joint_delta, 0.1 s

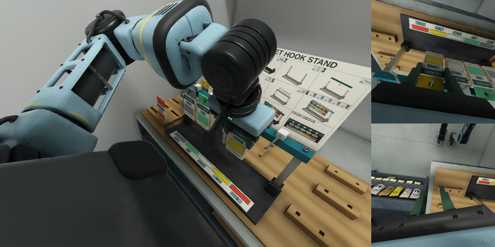R joints 119 38 -60 120 -73 115 -114, 392 -163 1069, 0 0 -100, -34 94 0, 32. L joints 142 48 -91 133 90 -89 84, 427 177 1041, 38 0 -92, 0 100 0, 54. Torso joints 387. Base. Head 51 41. Camera 174 66 1297, 47 58 -66, 78 -63 0

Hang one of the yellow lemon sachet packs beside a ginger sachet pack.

L493496497487490503491490 B500500500 E500500
